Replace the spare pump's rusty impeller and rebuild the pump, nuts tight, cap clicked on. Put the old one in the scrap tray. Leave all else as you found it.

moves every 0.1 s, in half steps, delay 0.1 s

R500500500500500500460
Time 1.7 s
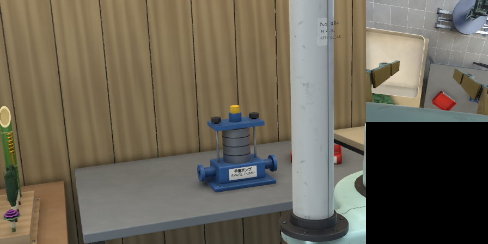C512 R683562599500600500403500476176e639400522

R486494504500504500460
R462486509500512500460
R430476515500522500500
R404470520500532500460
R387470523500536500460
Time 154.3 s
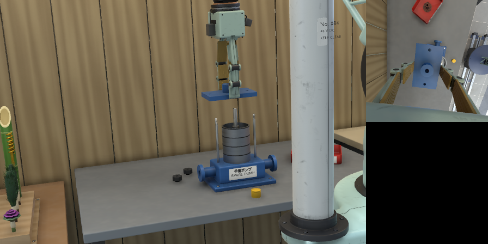C512 R535559642500600502524502403089e559410544

R508528461
R503520488
R502506499
hold
R500498500
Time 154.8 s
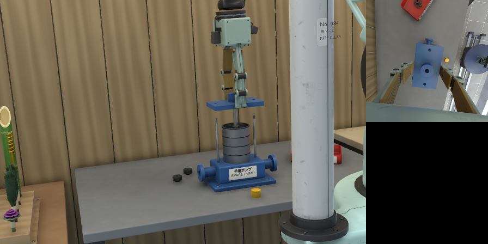C512 R538565632500600499524499403089e560408541

hold
hold
R500500500
R500506500
R499510498
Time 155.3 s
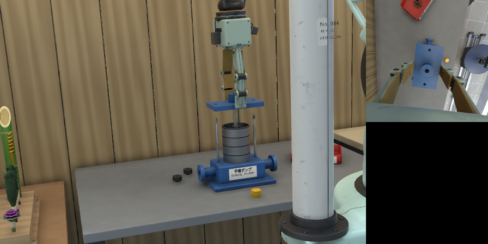C512 R538566632500600500524500403089e560409542

R499510498
hold
hold
hold
hold
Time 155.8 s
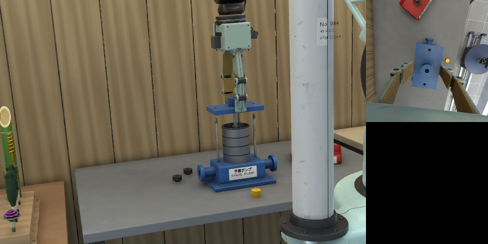C512 R538568632500600500524500403089e559409543

R500516500
R500534500
R500546500
R502542499
R500534500
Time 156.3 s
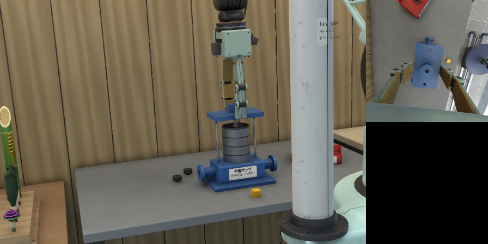C512 R538575632500600499524499403089e558414547

R500524500
R499510498
hold
hold
R500502500500500500516
hold
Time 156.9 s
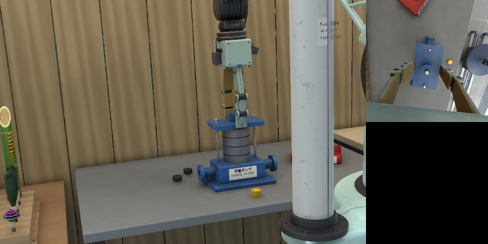C512 R538580632500600500524500403089e558415548

hold
hold
hold
hold
R500486500
R500460500
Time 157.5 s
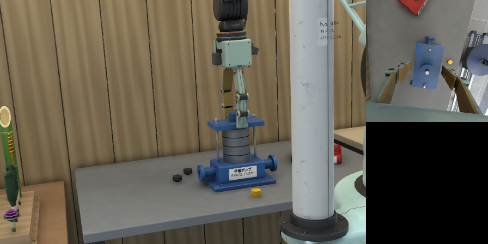C512 R538580632500600500524500403106e558415548

R499436498
R499426498
R484434503500496500460
R458448508500492500460
R425466515500486500460
